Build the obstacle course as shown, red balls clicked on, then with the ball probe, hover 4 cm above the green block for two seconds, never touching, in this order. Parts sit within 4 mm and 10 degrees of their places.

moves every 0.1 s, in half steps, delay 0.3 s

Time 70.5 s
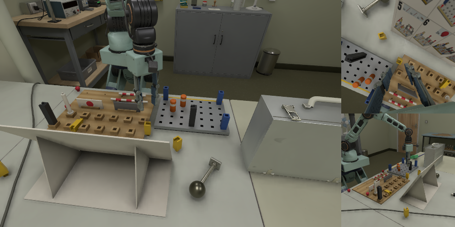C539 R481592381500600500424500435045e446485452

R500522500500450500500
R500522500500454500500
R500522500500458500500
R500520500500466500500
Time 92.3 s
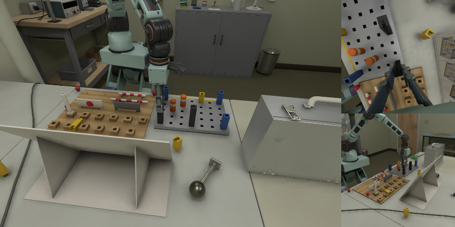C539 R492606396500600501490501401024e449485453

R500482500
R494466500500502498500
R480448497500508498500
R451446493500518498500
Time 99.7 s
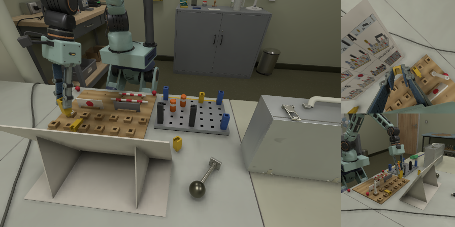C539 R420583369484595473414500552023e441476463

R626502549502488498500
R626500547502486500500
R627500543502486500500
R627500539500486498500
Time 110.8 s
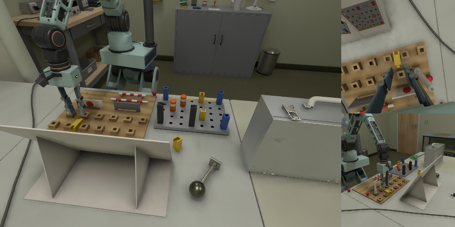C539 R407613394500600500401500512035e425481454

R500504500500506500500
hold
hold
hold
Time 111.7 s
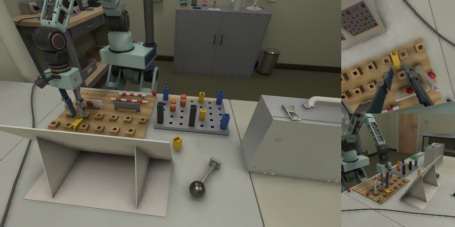C539 R406615394500600500402499522035e426482453

R500520500
R500514500
R500510500
hold
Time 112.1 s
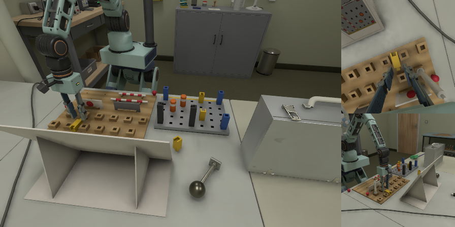C539 R406620394500600500402499522035e426484451

hold
hold
R500502500
R500508500500500498500
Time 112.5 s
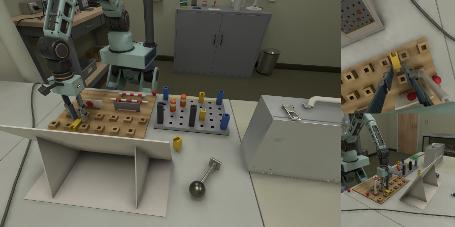C539 R406621394500600500402500522035e425485449

R500512500
R500512498
R500510498
R500510500
R500508500
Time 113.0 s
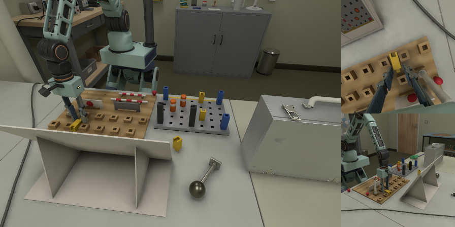C539 R406623394500600500402500522035e425486449

R500504500
hold
hold
R500500500498500500477
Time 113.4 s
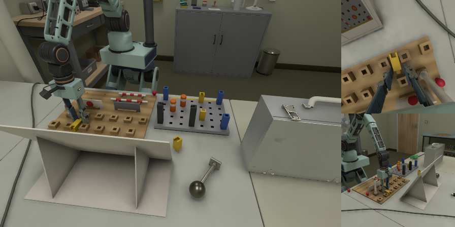C539 R406625394500600500402500522035e424487447

hold
hold
hold
hold
hold
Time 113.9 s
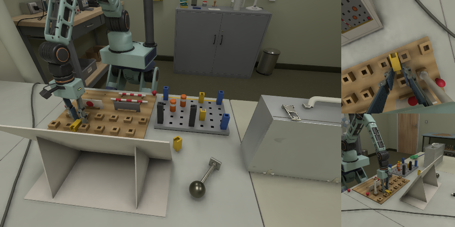C539 R406625394500600499402501522023e424487448

hold
R500490502
R500476502
R500456500
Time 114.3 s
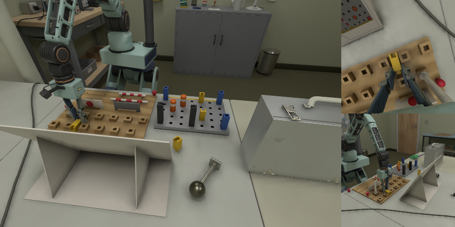C539 R406625394500600499402501522022e424487448

R496440500
R482426503502506500500
R460422507502512500500
R433440511500516500500
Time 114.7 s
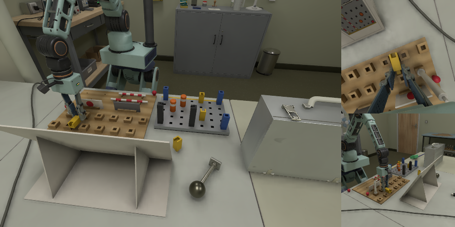C539 R406620394500600499402501522022e425484451

R411464516500518500500
R401484521500520500500
R400496525500522500500
R402500537500524500500
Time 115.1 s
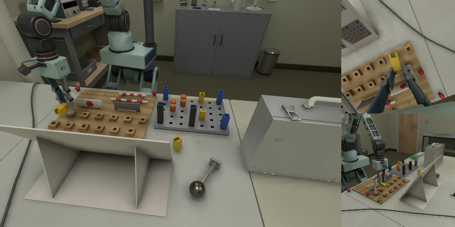C539 R398605395500600499404500529022e423478459

R411500550498524500500
R422500566498524502500
R433500577498524502500e484488523
R444502586500522500500
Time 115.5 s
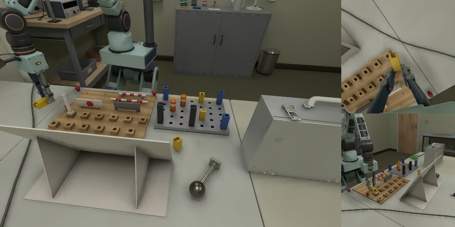C539 R374603403501600499411501546022e415479460

R452508590500520500500
R458524587500520500500
R465540577500518500500
R478558552502512500500
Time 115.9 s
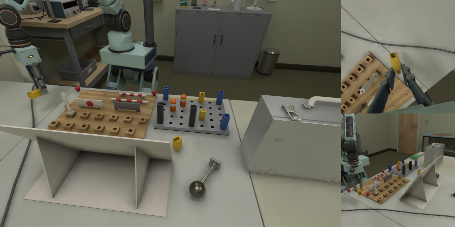C539 R362603417500600498419502559022e410476465

R488566527502508500500
R495560508
R500548502
R500536502
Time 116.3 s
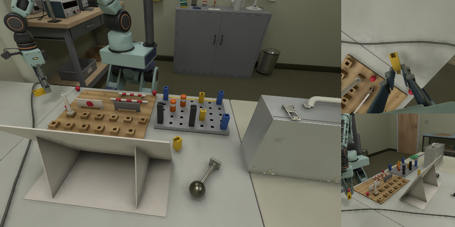C539 R354613434501600498428502569022e404476468

R500524500
R500514500
R500508500
hold
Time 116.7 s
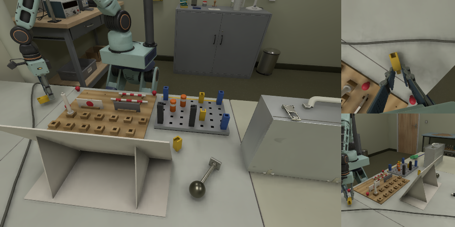C539 R354623434500600498429502570022e399482462

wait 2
R500502500
R500508500
R500510498
R502512498
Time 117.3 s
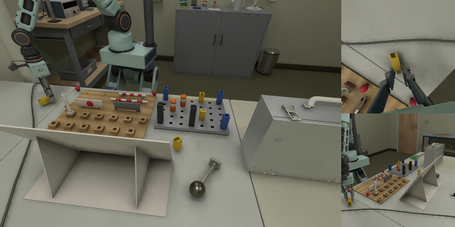C539 R354625434500600498429502570022e398483462

R502512500
R500512500
R500500500
hold
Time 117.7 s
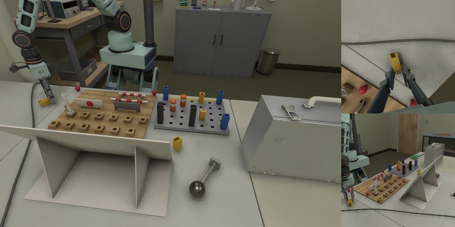C539 R354627434500600498429502570022e397484461

hold
hold
hold
hold
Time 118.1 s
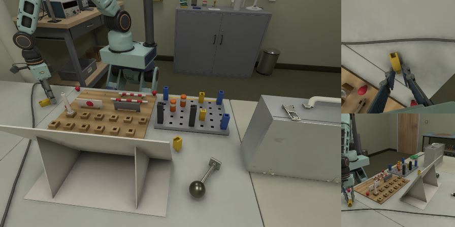C539 R354627434500600498429502570022e397484461

R500500500500500500514
R500500500500500500513
hold
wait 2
R500492500
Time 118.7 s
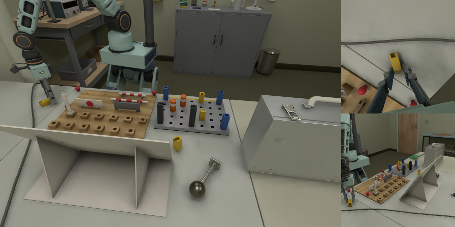C539 R354627434500600498429502570030e397484461

R500480500
R500466500504500498500
R500456500509500491500
R498452498517500485500
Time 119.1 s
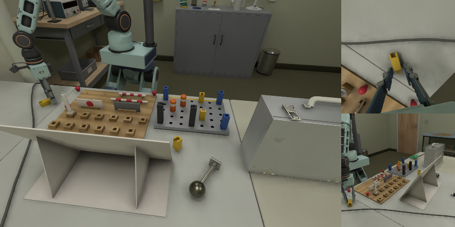C539 R354626434500600498429502570036e397484461

R498454498523500478503
R496460496526500474500
R491466493528500474504
R485474487530500474500
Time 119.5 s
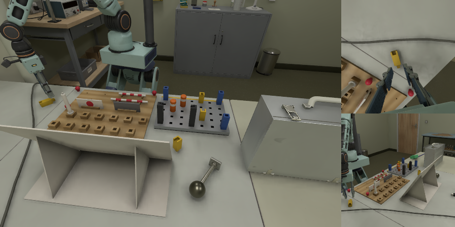C539 R354616434508599507429501570036e400482461

R483484483528500474500
R480494479526500474500
R479502479523500478500
R483514481519500483500
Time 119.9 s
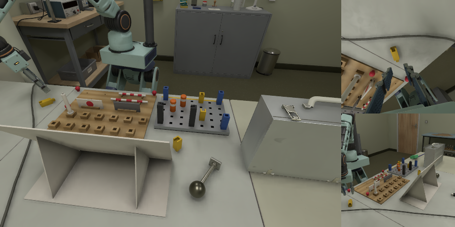C539 R352609432527593527429500570040e394491454

R487520487515500485500
R493522492509500489500
R496522498506500494500
R500518500
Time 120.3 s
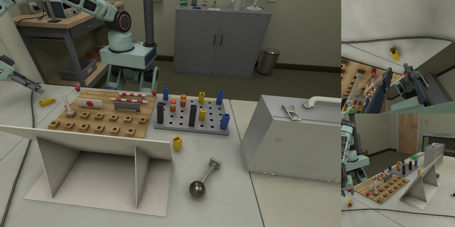C539 R348610427540582541429500570040e384509446

R500514500
hold
R500502498
hold
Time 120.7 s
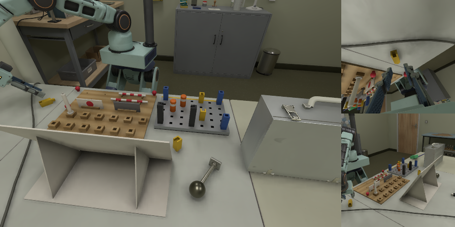C539 R347614427543579544429500570040e379518443

hold
R504508502
R506518504
R506530504500498500500
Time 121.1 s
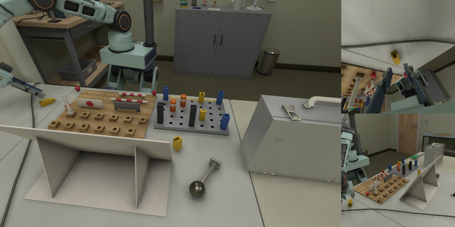C539 R347614427543579544429500570040e379519443

R504538504
R504540502
R500534500
R500524500
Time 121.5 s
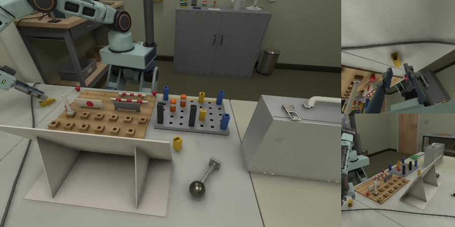C539 R348619427543579544428500570040e379520443

R500516500
hold
hold
R500500500500500500472
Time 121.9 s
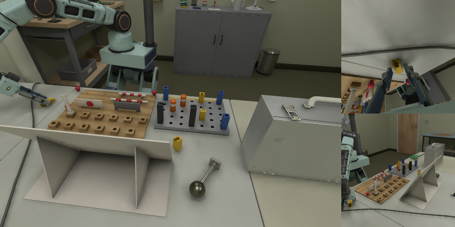C539 R348626428543579544428500570040e378524441

hold
hold
hold
hold
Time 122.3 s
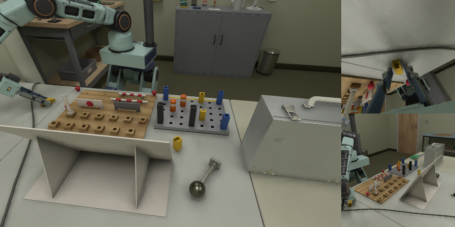C539 R348626428543579544428500570034e378524441

hold
hold
hold
hold
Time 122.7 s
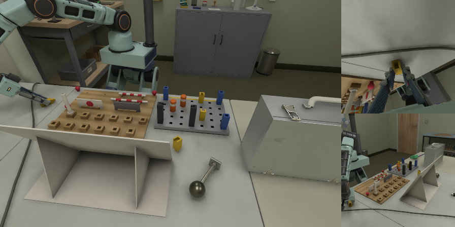C539 R348626428543579544428500570023e378524441

Re492498507
Re487494513
R498498500e483494515
R498486500e491488513
R500470500
R504448500498498502500
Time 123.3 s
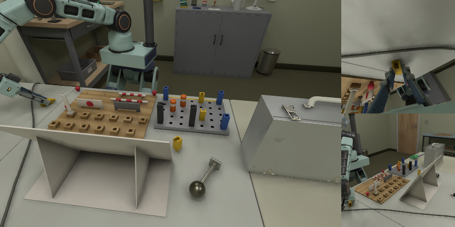C539 R348626427543579544428500570023e377524443

R510428501494496504500
R526404502491494509500
R546394505491494511500
R573402505489492511500
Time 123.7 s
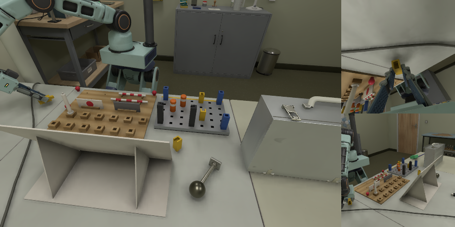C539 R349620427542579544428500569023e377518445

R593418506487492511500
R613440506485492513500
R625460507483490513500
R629478509483490513500
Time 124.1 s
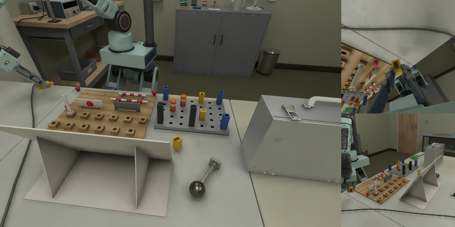C539 R358599428534586539425500566023e390494453

R629490507481490513500
R633496505479488514500
R633498503477488514500
R632500499477488514500
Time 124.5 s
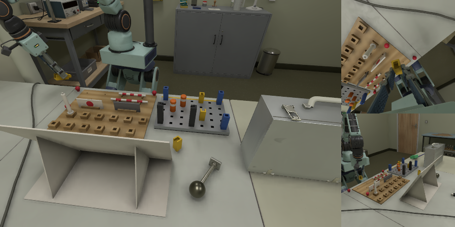C539 R384590430521593529420499560023e411474469

R632500493475488512500
R632500489475488512500
R629498487475488512500
R629498483473488512500
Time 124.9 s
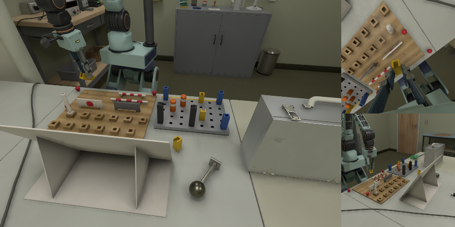C539 R412590431507599514415499553022e425465487

R631498481473486512500
R633500477471486510500
R633500475471488510500
R630500473472488508500
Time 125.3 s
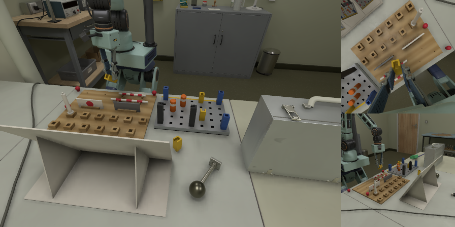C539 R437589428497600497411499546022e432462498

R632498469472488508500
R628500467472488508500
R628500465470488506500
R628498463470488506500e580528464
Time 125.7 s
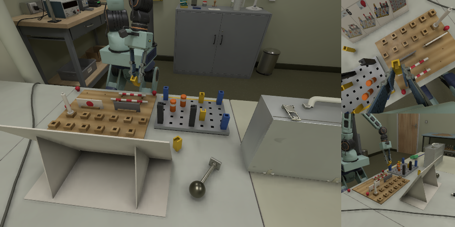C539 R469589423489596473407499536022e438463494

R628498461472488506500e588534470
R626498461472488506500e588542472
R623498457474488506500
R623498455474490504500
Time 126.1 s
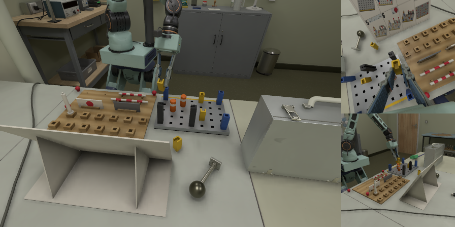C539 R497589415486587453404500527022e453468485

R623498453476490504500
R621498453476490504500
R619498452478492502500
R609498452482492501500
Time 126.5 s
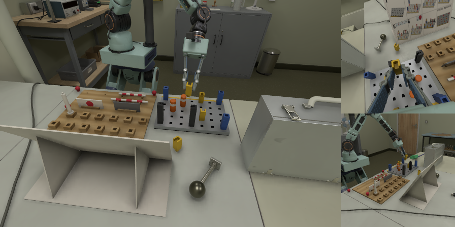C539 R524589407487576437402499519022e472479479

R591502457486494501500
R560516470488494501500
R531530482490496501500
R507532489
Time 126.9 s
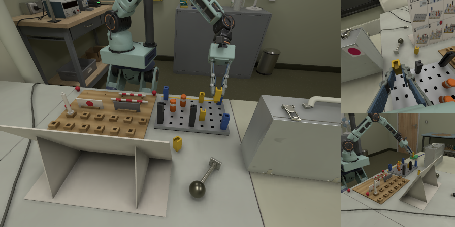C539 R550589398489566426401499513022e489493475

R500528494
R498520498
R498512498
R498506498500500500500
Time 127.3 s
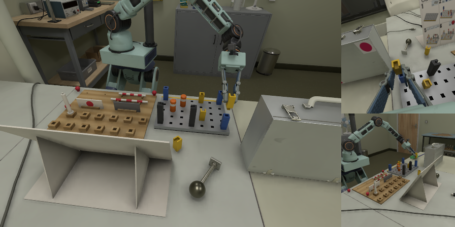C539 R560594394491561421401500511022e497503474

hold
R498500500
hold
hold
